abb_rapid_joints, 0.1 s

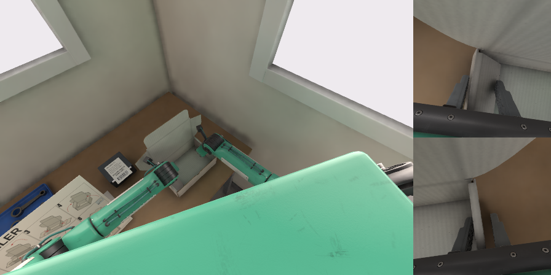R joints 10 15 -31 84 10 -55 2, 584 -153 825, 49 13 -86, 44 -89 12, 28. L joints 23 19 -68 93 5 -81 94, 482 57 846, 39 10 -92, 44 -90 9, 43. Torso joints 876. Base. Camera 119 -23 1654, 52 -18 -84, -32 -95 0
T_ROB_R: MoveAbsJ [9.7,15.3,-30.7,84.0,10.3,-55.2,2.2], vmax, fine, tool0;
T_ROB_R: g_MoveTo 28.4;
T_ROB_L: MoveAbsJ [23.5,18.9,-68.5,93.0,5.2,-81.0,93.9], vmax, fine, tool0;
T_ROB_L: g_MoveTo 43.4;
Set_torso [876.0];
Set_base [0.0,0.0,0.0];

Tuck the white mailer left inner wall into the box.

T_ROB_R: MoveAbsJ [9.4,14.9,-30.7,82.8,9.4,-53.2,2.6], vmax, fine, tool0;
T_ROB_L: MoveAbsJ [23.9,17.1,-72.3,89.7,-1.6,-83.7,96.4], vmax, fine, tool0;
T_ROB_L: g_MoveTo 39.3;
Set_base [0.1,0.0,0.0];
